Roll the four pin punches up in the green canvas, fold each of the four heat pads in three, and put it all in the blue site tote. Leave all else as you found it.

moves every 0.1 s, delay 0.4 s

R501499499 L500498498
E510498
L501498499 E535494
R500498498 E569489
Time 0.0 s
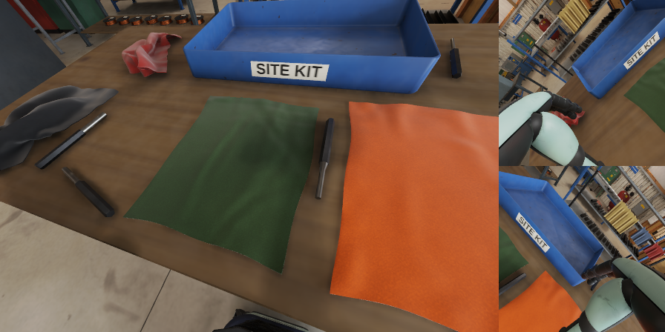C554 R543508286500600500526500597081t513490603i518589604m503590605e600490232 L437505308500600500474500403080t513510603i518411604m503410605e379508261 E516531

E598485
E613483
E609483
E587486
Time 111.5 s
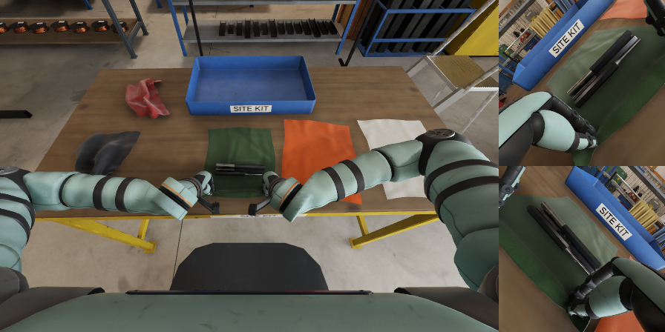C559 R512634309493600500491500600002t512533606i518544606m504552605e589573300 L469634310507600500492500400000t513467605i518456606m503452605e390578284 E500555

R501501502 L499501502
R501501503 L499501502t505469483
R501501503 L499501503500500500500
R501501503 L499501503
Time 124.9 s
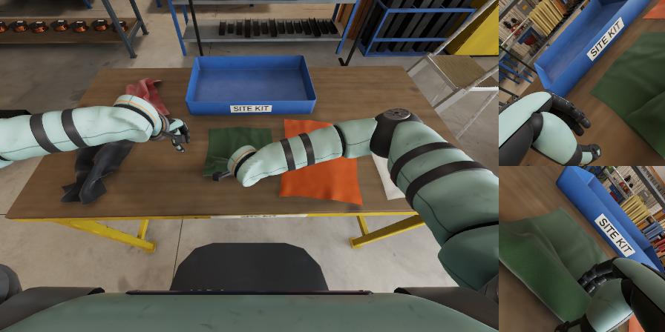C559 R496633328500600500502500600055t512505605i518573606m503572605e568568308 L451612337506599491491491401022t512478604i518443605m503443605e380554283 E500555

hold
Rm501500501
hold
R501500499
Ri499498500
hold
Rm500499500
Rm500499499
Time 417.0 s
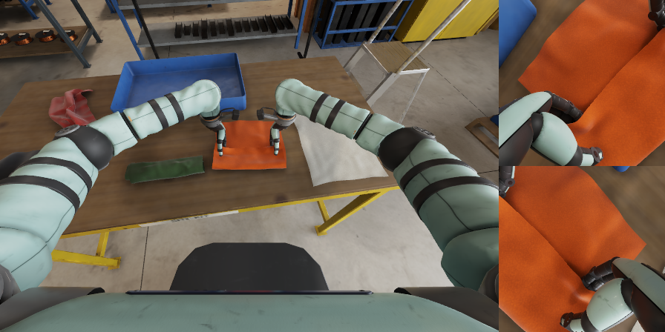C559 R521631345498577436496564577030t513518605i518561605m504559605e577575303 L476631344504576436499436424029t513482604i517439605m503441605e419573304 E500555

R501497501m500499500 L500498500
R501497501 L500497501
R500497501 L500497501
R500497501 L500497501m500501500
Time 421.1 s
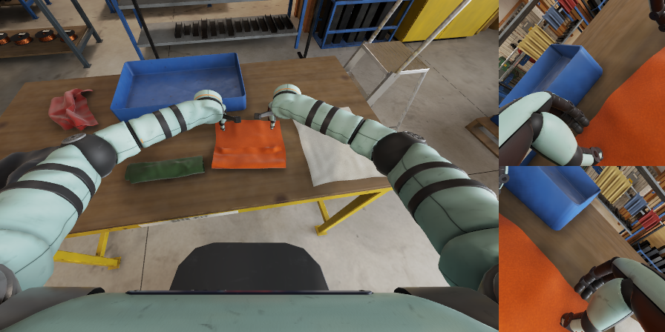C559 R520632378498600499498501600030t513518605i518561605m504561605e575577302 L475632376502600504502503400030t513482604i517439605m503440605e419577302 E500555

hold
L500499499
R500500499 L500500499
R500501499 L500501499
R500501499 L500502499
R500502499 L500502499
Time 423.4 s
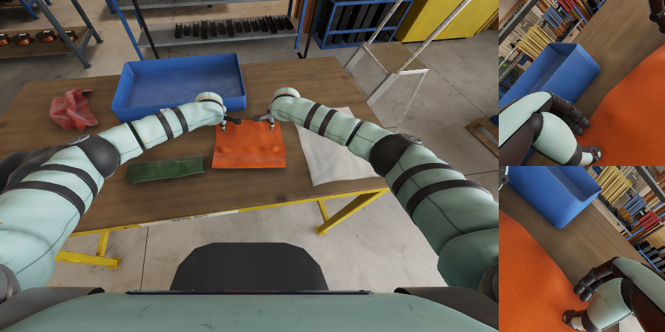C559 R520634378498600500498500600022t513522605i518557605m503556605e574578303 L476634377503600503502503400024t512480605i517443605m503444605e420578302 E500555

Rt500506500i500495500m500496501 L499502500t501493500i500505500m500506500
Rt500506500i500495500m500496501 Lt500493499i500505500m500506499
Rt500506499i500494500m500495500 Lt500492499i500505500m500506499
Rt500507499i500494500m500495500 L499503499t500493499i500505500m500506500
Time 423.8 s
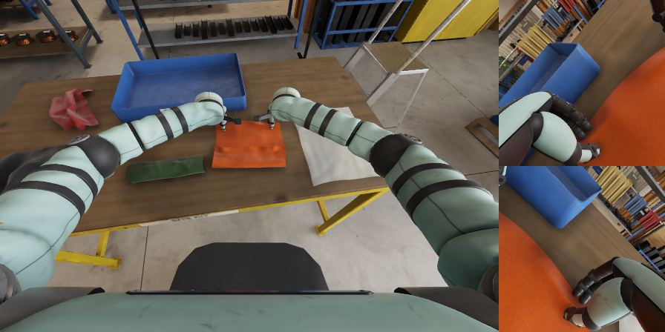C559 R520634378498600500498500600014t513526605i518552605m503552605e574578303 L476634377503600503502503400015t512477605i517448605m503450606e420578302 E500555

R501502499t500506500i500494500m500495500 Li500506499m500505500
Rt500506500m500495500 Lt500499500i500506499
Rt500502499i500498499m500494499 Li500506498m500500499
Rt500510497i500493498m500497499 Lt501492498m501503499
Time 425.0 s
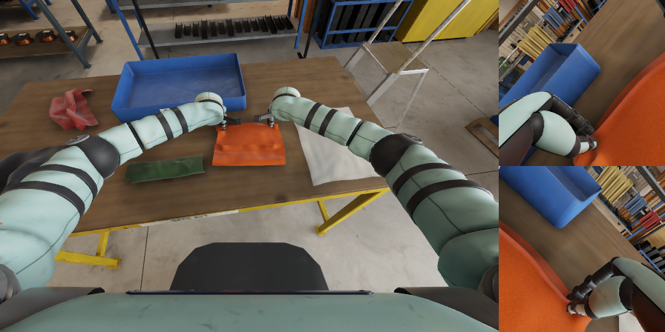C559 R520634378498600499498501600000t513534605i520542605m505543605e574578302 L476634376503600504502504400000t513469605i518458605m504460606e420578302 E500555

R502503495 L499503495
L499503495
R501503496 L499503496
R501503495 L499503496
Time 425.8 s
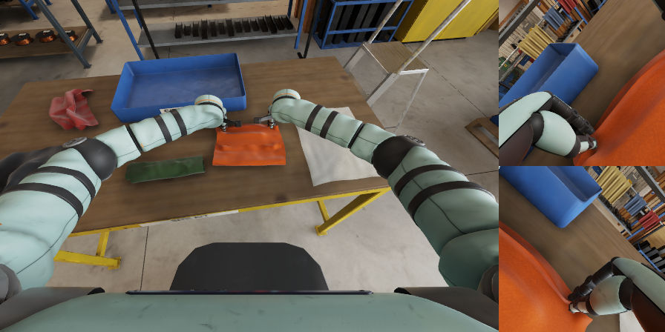C559 R520634376498600500498500600000t511536605i519542606m501542605e575579302 L476634374503600504502504400000t513468605i518458605m503460605e418579301 E500555

hold
hold
L499504498
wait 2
R501501498501500499500 L498502498500500501500
R501499497 L498500496
R502496495502501500500 L499498495501499500500
R502493494503501501500 L499495495502499500500
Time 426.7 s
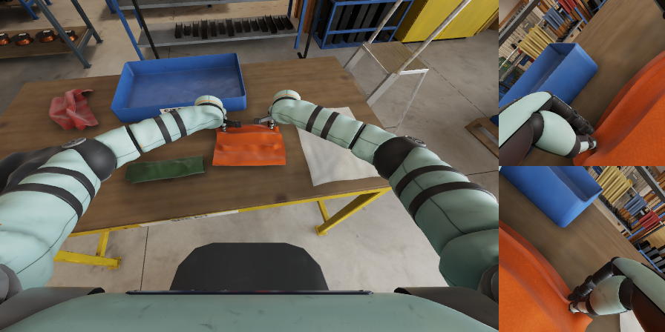C559 R520634375498600500498500600000t511536605i519542606m501542605e576579301 L476634374503600504502504400000t513468605i518458605m503460605e418579301 E500555

R501492494503500501500 L499492494502500500500
R501492494503500500500 L499491494502500500500
R501492495503500500500 L499492495
R501494496503500501500 L499494496501500500500
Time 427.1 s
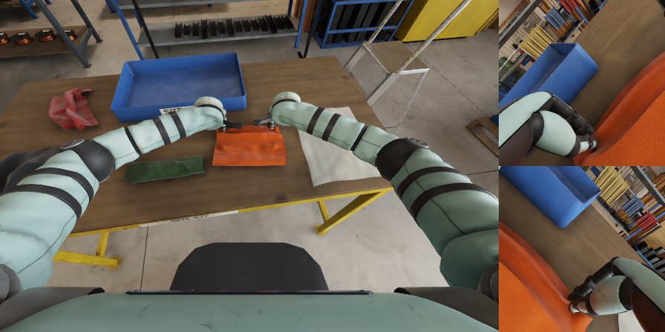C559 R520633373498600502499498600000t511536605i519542606m501542605e577580300 L476633372503600505502505400000t513468605i518458605m503460605e417579300 E500555

R501495497 L499495497
R501496498501500500500 L499496497501500500500
hold
hold
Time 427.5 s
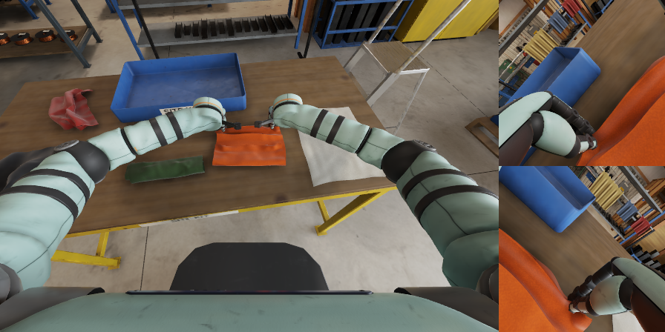C559 R520630372497600507498493600000t511536605i519542606m501542605e580580299 L476630370503600508502508400000t513468605i518458605m503460605e415579299 E500555

hold
R501494498501500500500 L499494498
R501489496502500500500 L500489497502500500500
R502486494503500500500 L500486496503500500500
R501484493504500501500 L500484494503499500500
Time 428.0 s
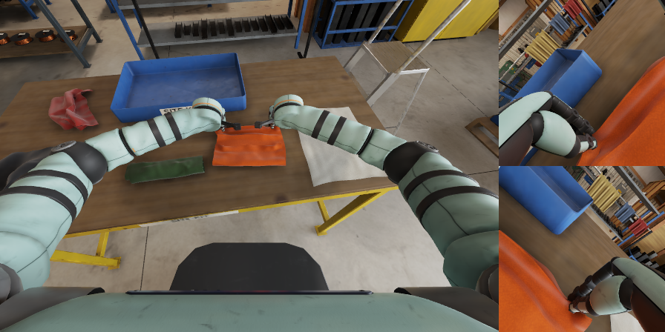C559 R520629371497600508498492600000t511536605i519542606m501542605e581580298 L475629370503600509502509400000t513468605i518458605m503460605e414579299 E500555

R501485491504500500500 L500485491504500500500
R502486488504501500500 L500487489505500500500
R501487486505501500500 L500487487505500500500
R501489484505501500500 L499488485505500500500
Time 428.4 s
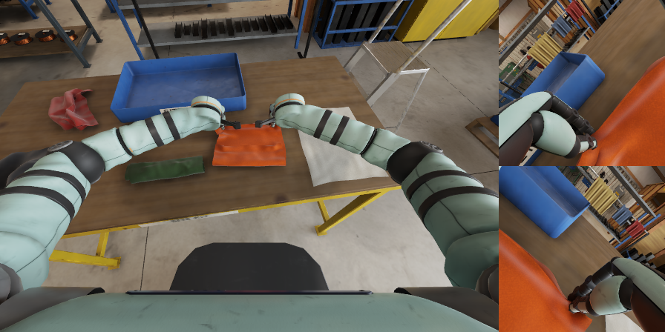C559 R520626370497599511498489599000t511536605i519542606m501542605e583580298 L476626369503599511502511401000t513468605i518458605m503460605e412579298 E500555

R501492482505501500500e509502494 L499492483505500501500e492501495
R501494481506500500500 L500495482505500501500
R501497481505500500500 L500497483505500500500
R501500482505501500500 L500500482505500500500
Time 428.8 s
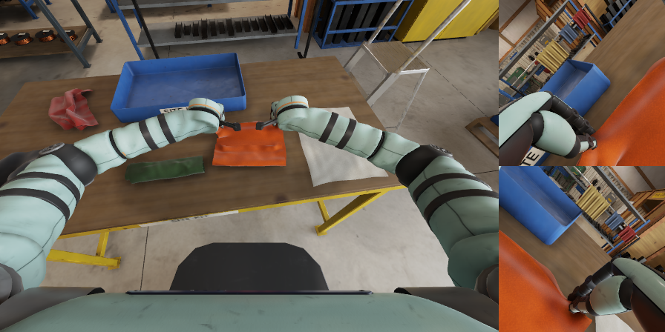C559 R521620366496598518499482598000t511536605i519542606m501542605e587581296 L476620365503598518503518402000t513468605i518458605m503460605e409579297 E500555

R501502482506501500500 L500502482506500500500
R501503481506501500500 L500504482506501501500
R501504481505501500500 L500504483505501501500
R501505482505501500500 L500504484505500500500
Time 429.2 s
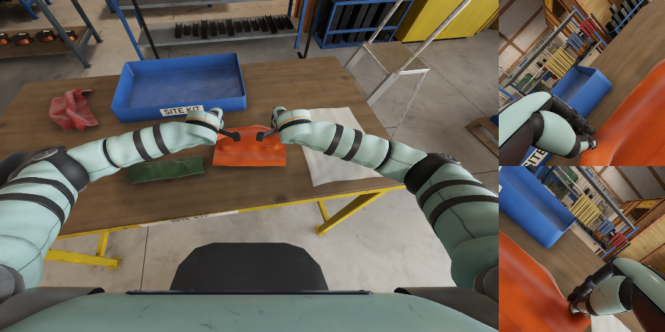C559 R521617359496596526500474597000t511536605i519542606m501542605e591583293 L476618358503597526503526403000t513468605i518458605m503460605e406581294 E500555

R501507484505500499500 L500506484505500500500e497507492
R501508485504500499500 L500508485505500500500
R501510485504501500500e503507492 L499510486505500500500
R501511486504501500500 L499512487504500501500
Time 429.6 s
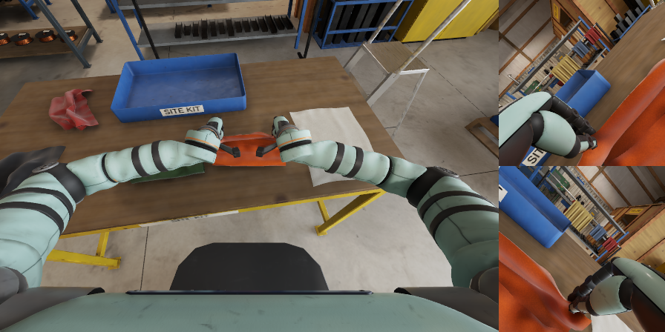C559 R521619351496594534501466594000t511536605i519542606m501542605e593588288 L476619351503594534502534406000t513468605i518458605m503460605e404586290 E500555

R501511488504500500500 L500511489503500501500
R501510490503500500500 L500510491503500500500
R501508493502500500500 L499507493
R501505495 L499505495501500500500
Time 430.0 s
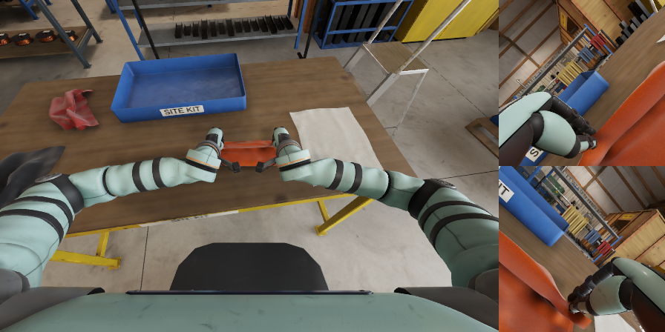C559 R521623345497591541502459591000t511536605i519542606m501542605e594592283 L476623345503591541502541409000t513468605i518458605m503460605e402590285 E500555

R500503497501501500500 L500503497
hold
R501499499
hold
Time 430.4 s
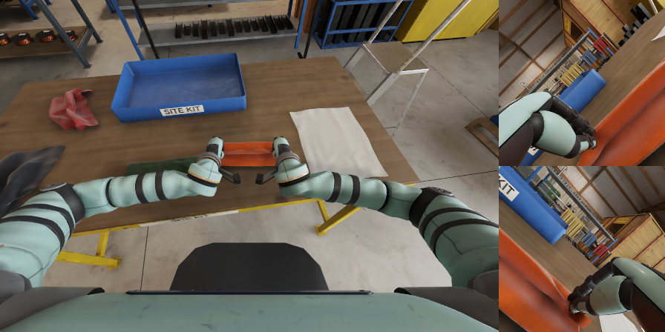C559 R521627341497589545502455589000t511536605i519542606m501542605e594595280 L476627341503590544502544410000t513468605i518458605m503460605e402593282 E500555

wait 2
Lt504469484
Rt504522490i497487494m502495497 Lt502479490i498512494m501504496
Rt502500498i499504500m502508500 Lt501498497i499493500m500489500
Rt501484500i499517500m501518501 Lt500513500i499483500m500478502
Rt501482499i496519499m501515500 Lt500516500i499481500m500481500
Rt501481500i497518499m501514500 Lt499517501i500485499m500486499
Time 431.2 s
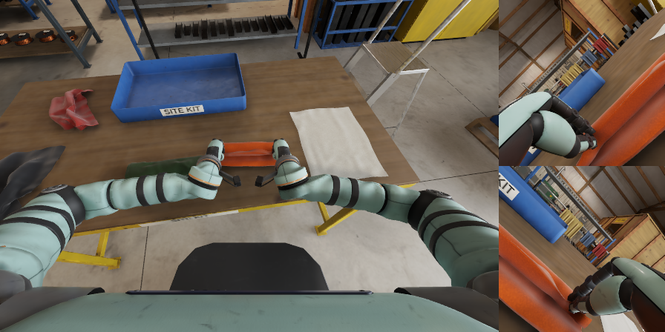C559 R521628340497589546503454589000t511536605i519542606m501542605e594596279 L476628341503589545502545411000t513468605i518458605m503460605e402594282 E500555

Rt500491499i499508499m501506499 Lt500508501i500494500m500496499
Rt500497500i500501500m501502500 Lt500502500i500499500
hold
Li500501500
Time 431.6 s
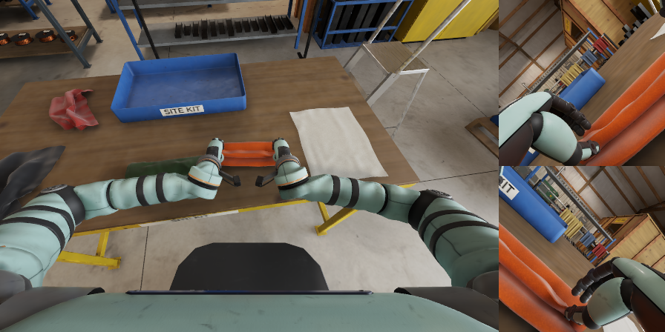C559 R521628340497589546503454589021t513523605i518557605m503557606e594596279 L476629341503589545502545411023t513478604i517442606m504441606e402593282 E500555

hold
L500498499
R500498498 L500497498
R500497497
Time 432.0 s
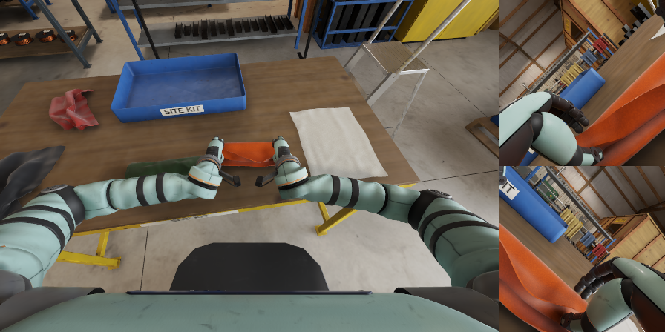C559 R521628340497589546503454589031t513518605i518561605m504561605e594596279 L476629341503589545502545411030t513482604i517439605m504439606e402593282 E500555

L500498498
R500497498 L500497497
R500497497 L500496497
R500496496 L500496497
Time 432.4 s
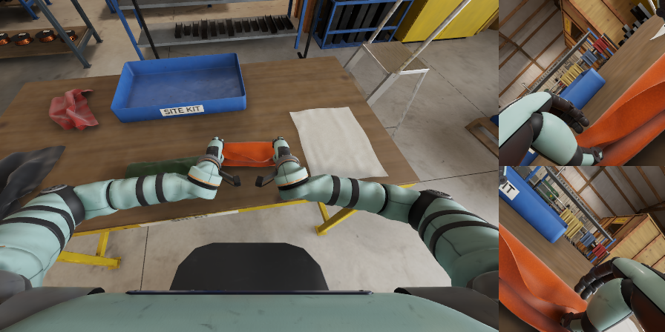C559 R521628340497589546503454589030t513518605i518560605m504560605e594596279 L476628341503589545502545411030t513482604i517439605m504439606e402593282 E500555

R500496497 L500497497
R500496497 L500496497
R500495497 L500495497
R500493497 L500494496e499497502
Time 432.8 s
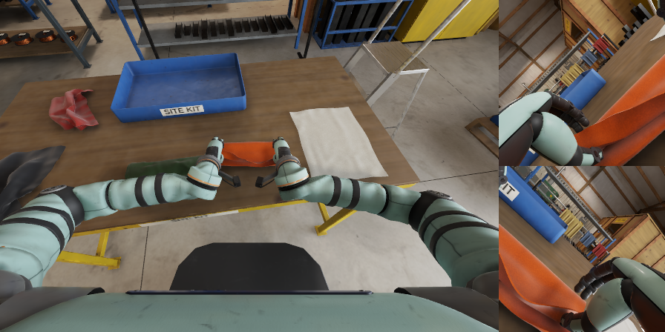C559 R521627339497589546503454589030t513518605i518560605m504560605e594596279 L476627340503589545502545411030t513482604i517439605m504439606e402594281 E500555

R500491496 L500491495
R500489495 L500489496
R500487495 L500487496
R500486496e501496504 L500485496
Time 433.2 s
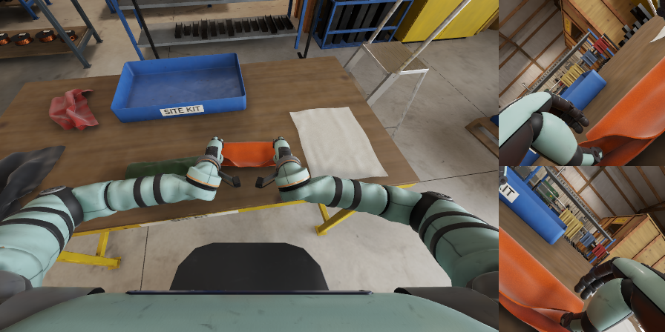C559 R521626338497589546503455589030t513518605i518560605m504560605e594597278 L476626339503589545502545411030t513482604i517439605m504439606e402594281 E500555

R500485497 L500485496
R500485497 L500486497
R500488497 L500488497
R500493498 L500493498
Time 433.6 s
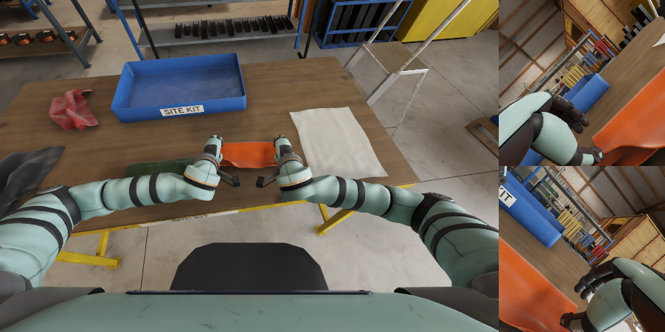C559 R521621337497589546503455589030t513518605i518560605m504560605e595597278 L476621337503589545502545411030t513482604i517439605m504439606e401593281 E500555

hold
L500498499
hold
hold
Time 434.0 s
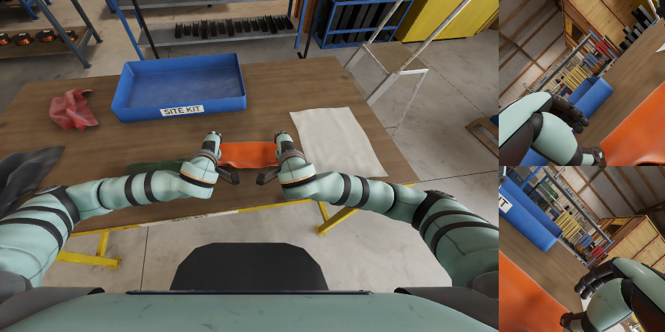C559 R521616336497589546503455589030t513518605i518560605m504560605e595596279 L476616336503589545502545411030t513482604i517439605m504439606e401593281 E500555

R500499494497499500500 L500499494498500500500
R501499488494499499500 L501499488494501500500e500500500
R501499483491500499500 L501499483491501501500e501501499
R501499480488500500500 L501499480489501501500e503505497
R502500478487499500500 L501500478487500500500e505508495
R502500478487499499500 L501500478487500500500
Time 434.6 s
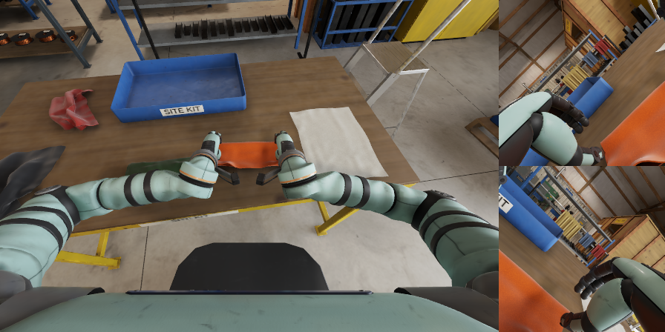C559 R521616335497590544502456590030t513518605i518560605m504560605e595596278 L476616335503590544502544410030t513482604i517439605m504439606e401593281 E500555

R501500478487500499500 L502500478488501500500
R501500479488500500500e493510493 L502500479488501501500
R501500481489500500500e494508494 L501500481489500501500
R501500484490500499500 L501500484490500500500
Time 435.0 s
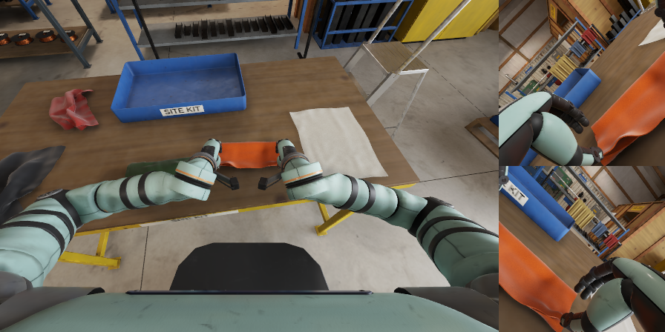C559 R522617326497596528501472596030t513518605i518560605m504560605e594599276 L476617327503596528500528404030t513482604i517439605m504439606e402595280 E500555

R501500488493500499500 L500499488493500500500
R501500491495500500500 L500499491495500501500
hold
L501499498
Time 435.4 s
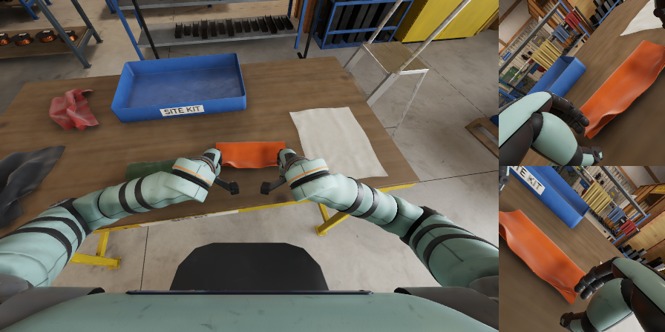C559 R522617317497599510501490599030t513518605i518560605m504560605e591603272 L477617317503599510499510401030t513482604i517439605m504439606e405600277 E500555

hold
L500499499
B500499500
B500494501
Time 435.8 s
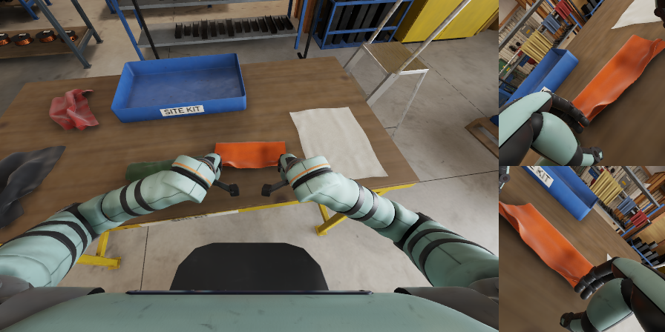C559 R523618313497600502500498600030t513518605i518560605m504560605e589606270 L477618313502600502499502400030t513482604i517439605m504439606e407602275 E500555

B501486503
B502476505
B503466507
B504457509
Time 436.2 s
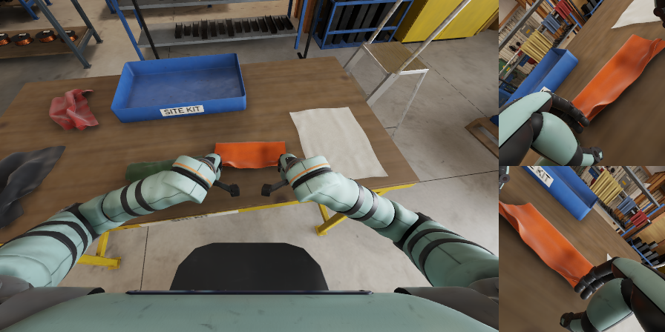C559 R523618313497600502500498600030t513518605i518560605m504560605e589606270 L477618313502600502499502400030t513482604i517439605m504439606e408602275 E500555

B504450510
B505444511
B505439512
B505436513
